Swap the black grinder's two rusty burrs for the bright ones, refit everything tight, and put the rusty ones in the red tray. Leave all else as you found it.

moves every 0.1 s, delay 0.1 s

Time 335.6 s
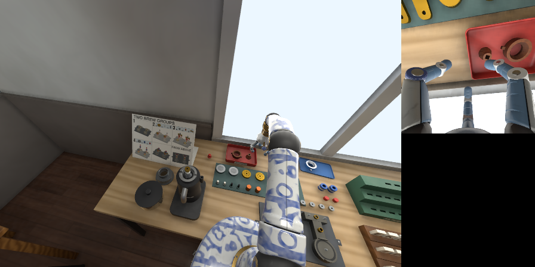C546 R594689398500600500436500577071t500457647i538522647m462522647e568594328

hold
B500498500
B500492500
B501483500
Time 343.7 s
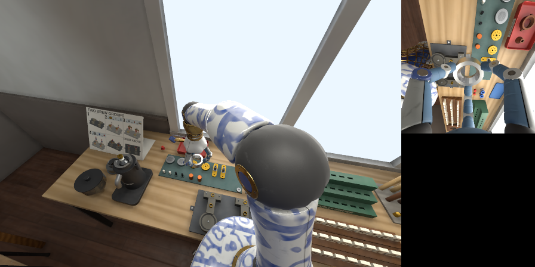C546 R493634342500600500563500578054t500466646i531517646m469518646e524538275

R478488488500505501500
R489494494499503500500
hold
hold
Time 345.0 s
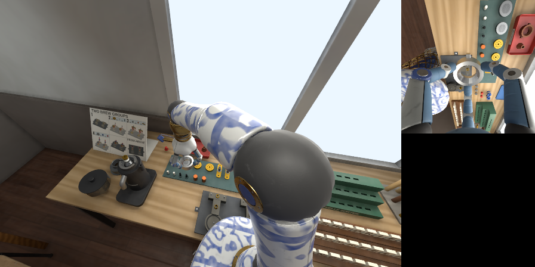C546 R485631338500600500568500573054t500466646i530518646m469517646e522538272

B499538499
B499541500
B499544500
B498546500
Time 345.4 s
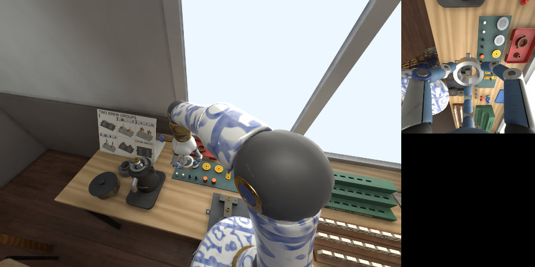C546 R485631338500600500568500573054t500466646i530518646m469517646e522538272

B498548499
B498548499
B499548499
B499547500
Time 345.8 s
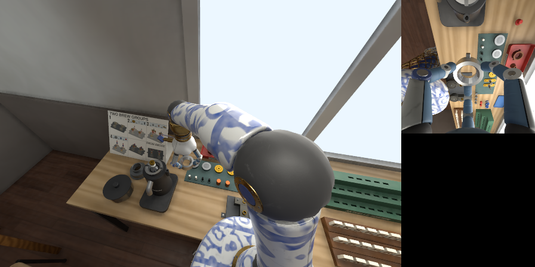C546 R485631338500600500568500573054t500466646i530518646m469517646e523538272

Ri480489492m521488491 B499545500
B498543500
B499540499
B499537499
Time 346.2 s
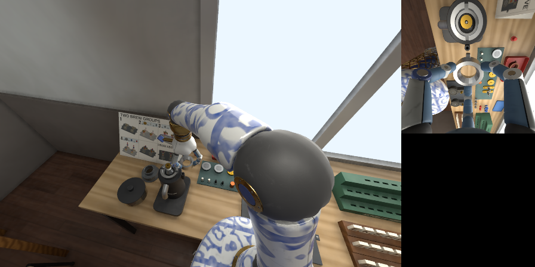C546 R485631338500600500568500573054t500466646i530517646m469518646e522538272

B499533499
B499528500
B499523500
B499518500
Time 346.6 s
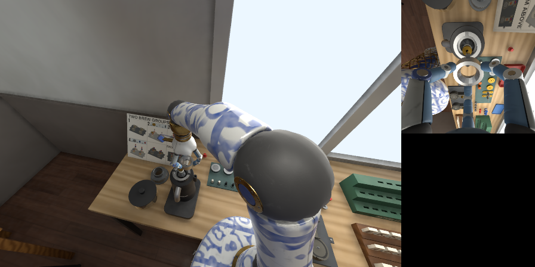C546 R485631338500600500568500573054t500466646i531517646m469518646e523538272

B500512500
B500506500
hold
hold
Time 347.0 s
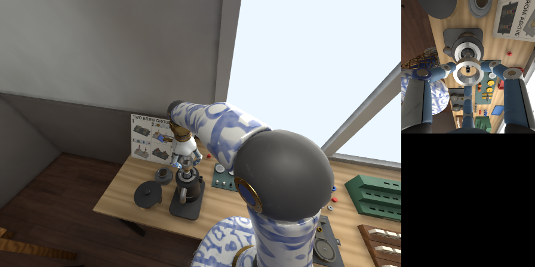C546 R485631338500600500568500573054t500466646i531517646m469518646e523538272

hold
hold
R499507500
R498514499
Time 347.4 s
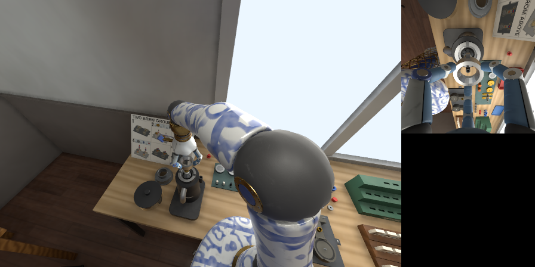C546 R485631338500600500568500573054t500466646i531517646m469518646e522538272

R498516499
R498514499
R499508500
R500502500
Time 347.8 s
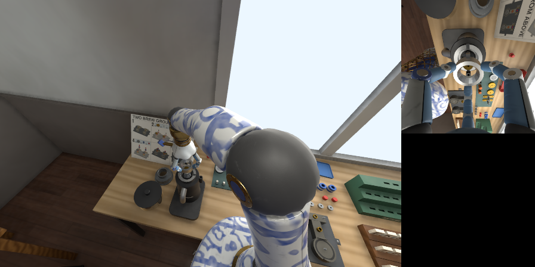C546 R484637337500600500568500573054t500466646i531517646m469518646e520539274

hold
hold
hold
hold
R500505499
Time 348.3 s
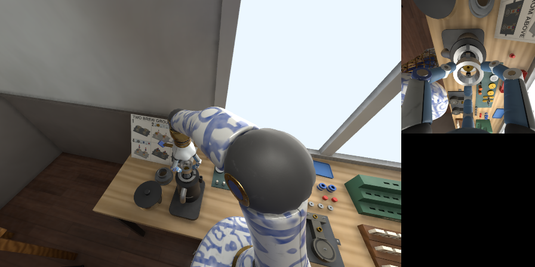C546 R484638337500600500568500573054t500466646i531517646m469518646e520539274

R500511499
R500515499
R500515500
R500514500
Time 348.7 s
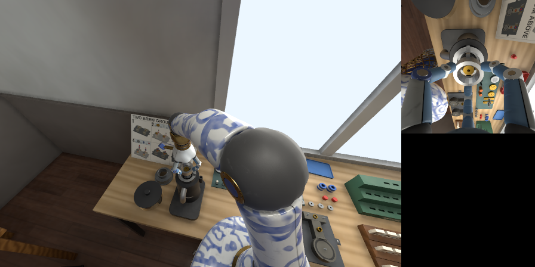C546 R484642337500600500569500573054t500466646i531517646m469518646e519540275

R501512500
R501507500
hold
hold
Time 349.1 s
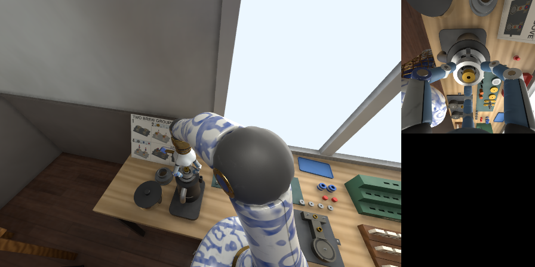C546 R484648337500600500569500573054t500466646i531517646m469518646e517541277

hold
R500500499
R500502499
R500503500
R500504500
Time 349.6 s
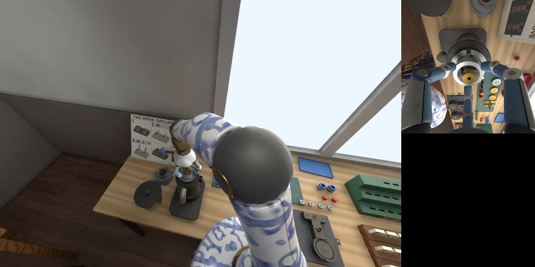C546 R484649337500600500569500573054t500466646i531517646m469518646e517541277

R500504500
R500504500
R501504499
R501504499
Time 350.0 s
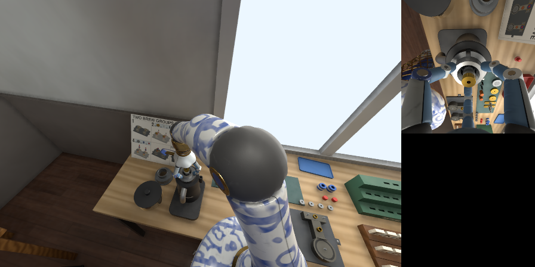C546 R484651337500600500569500573054t500466646i531517646m469518646e516542278

R501504499
R500504500
R500503500
hold
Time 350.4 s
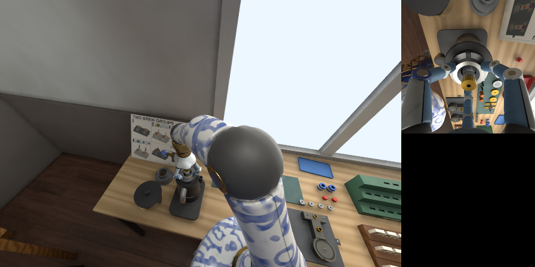C546 R484653337500600500569500573054t500466646i531517646m469518646e515543279

R501501499
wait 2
Rt500508498i489494497m511493497
Rt500501500i499500500m500500501
R500500499t500499500i501500500m499500500
R500498500t500498500i501501500m499501500
R501489500t500498500i501501500m499501500
R501478500t500497500i502501500m498501500
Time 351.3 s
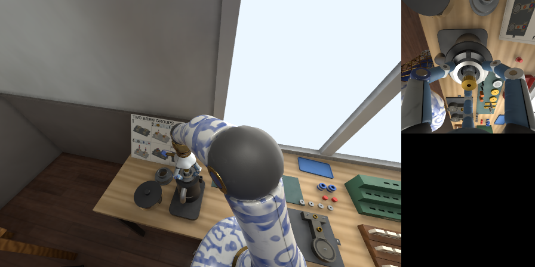C546 R484652337500600500569500573059t500464646i533519647m467519647e515543279

R500470500501498500500t500491500i507504500m493504500
R497469502500496500500
R488476507500490500500
R477487514500482500500
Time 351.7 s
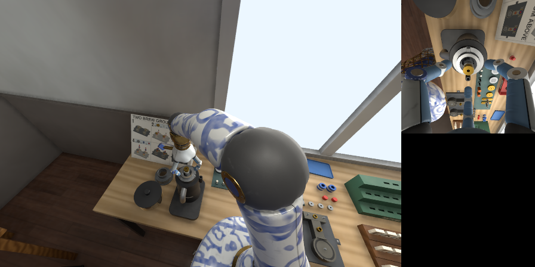C546 R483640338500600500565500576073t500456646i539522647m462522647e519540275

R467501520500472499500t500499500
R461512525500463499500
R459521525500457500500
R460527524500453501500
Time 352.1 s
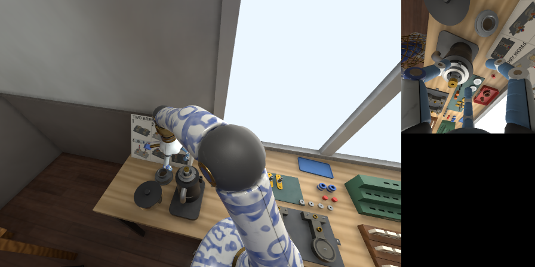C546 R469642346501600500525500597075t500455646i540523647m461523647e512546283

R464532522500450501500
R467536521500450500500
R471540518500450500500e482536527
R474544516500450501500e484537525
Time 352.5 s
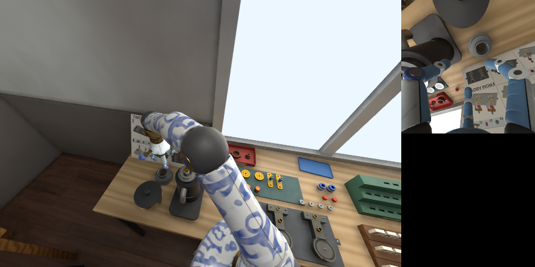C546 R454656355501600499455501589075t500454646i540523647m461523647e503560297

R478548513501451501500
R483551511501453501500
R488549508500459501500
R492545505500467501500
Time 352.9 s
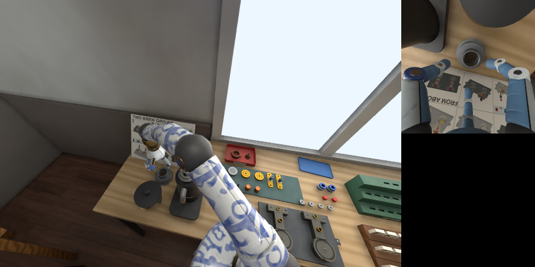C546 R445676361501600500408501539075t500454646i540523647m461523647e497576307

R496536502501477501500
R499525500501485500500
R500512500
R500504500500498500500
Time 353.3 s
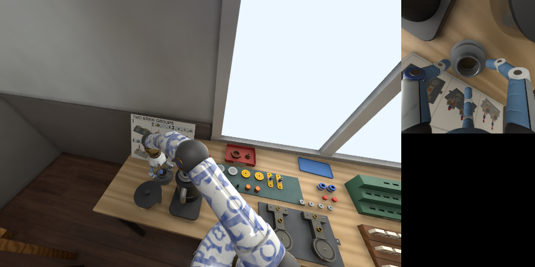C546 R443690361501600500400501509075t500454646i540523647m461523647e495587312

hold
hold
R501505501
R501510501
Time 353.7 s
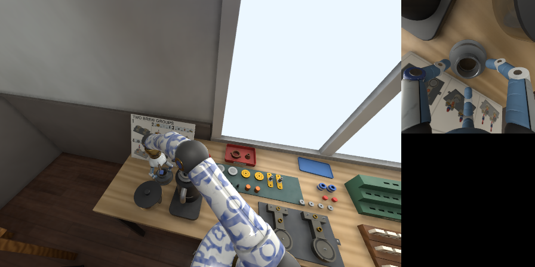C546 R443690362500600500400500508075t500454646i540523647m461523647e495587313

R501514501
R500514500
R500514500
R501512500
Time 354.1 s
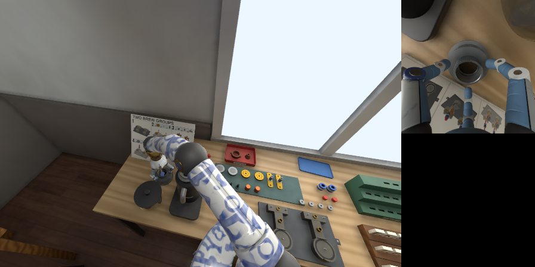C546 R443696362500600500400500508075t500454646i540523647m461523647e494591314

R500507500
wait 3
Rt500502500i497499500m502498500
Rt500505500i496498500m504497500
Ri496498500
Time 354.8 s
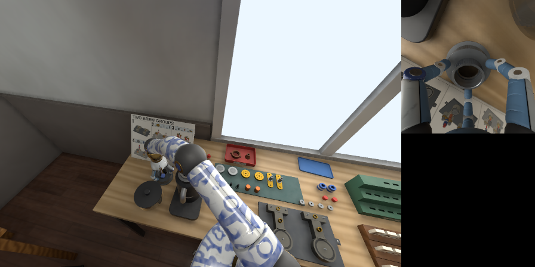C546 R444699362500600500400500508075t500455646i539523647m461523647e494593314

Rt500505500i496498500m504498500
Rt500505500i496498500m504498500
Ri496498500m504498500
Rt500504500i496497500m504498500
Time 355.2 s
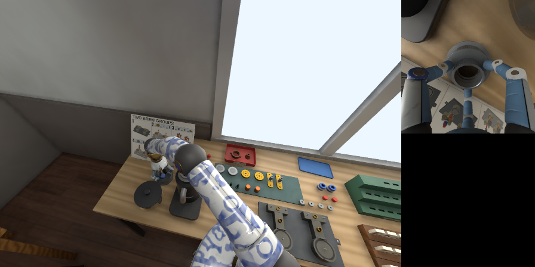C546 R444699362500600500400500508064t500461646i535520647m465520647e494593314

Rt500505500i496497500m504497500
Rt500499500i496497500m504497500
Rt500501500i498499500m501499500
Rt500509497i488493496m511494496
Rt500519494i479488491m521488491
Rt500523492i472484487m528485487
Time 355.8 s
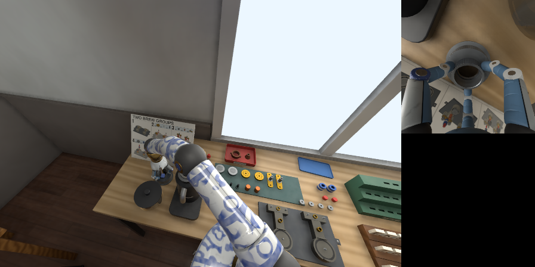C546 R443699362500600500400500508056t500464646i531518647m469517647e494593314

hold
hold
R501491500m526485488
R501481500501498501500
R500467500501493501500
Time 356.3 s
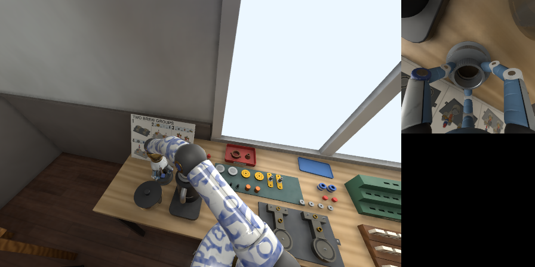C546 R444698362500600500400500508053t500466646i530518646m471517646e494592314

R500456500500487500500
R500449500499482499500
R501446499500480499500
R502445498500478500500
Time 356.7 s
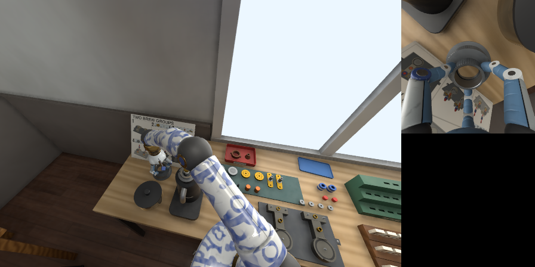C546 R444681362500600500400500491053t500466646i530518646m471517646e498582312

R505445497499475500500
R509447495499474499500
R514449492500474499500i474483487
R519451487500473500500
